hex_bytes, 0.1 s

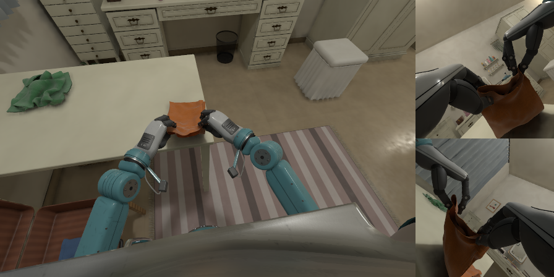R -15 451 336, -53 67 51, -49 -74 46, 0, tips 15 41 125, 21 51 126, 5 52 125. L -116 449 317, 25 67 70, -22 74 -64, 0, tips 17 -42 122, 22 -56 125, 5 -53 124. Base. Head -10 58. Camera 1377, 0 85 53, 100 0 0

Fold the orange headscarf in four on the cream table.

7EE8707B581C7D883AFFF8008008008008008008008008007F37977B07D77FC7F3FFF800800800800800800800800800800800800800800
